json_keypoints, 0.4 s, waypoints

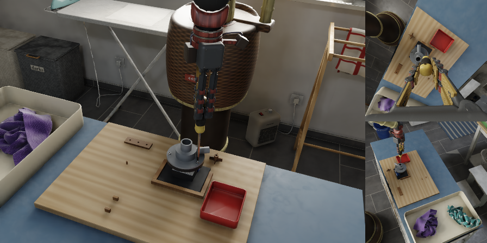R 623 207 289, 1 0 -100, 76 65 0, 31. Camera 1292 458 759, -74 -33 -59, -44 90 4
{"arm": {"points": [622.6, 206.8, 409.3, 604.0, 190.2, 289.1, 642.7, 223.1, 289.4]}}

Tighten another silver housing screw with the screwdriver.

{"arm": {"points": [624.3, 210.6, 409.7, 625.7, 200.9, 289.7, 623.8, 220.8, 289.7]}}
